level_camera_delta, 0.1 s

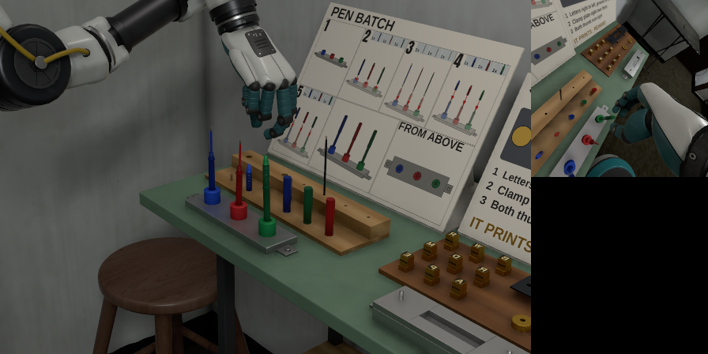R 2 399 1099, -9 99 13, 68 16 -71, 18, tips 15 31 124, 24 63 126, 6 64 125, -10 40 66, -21 39 60. Base. Camera 579, 0 40 92, 100 0 0

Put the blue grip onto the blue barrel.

R494510526499461494500t499501500i500500500r500501500l499500500 B500500500
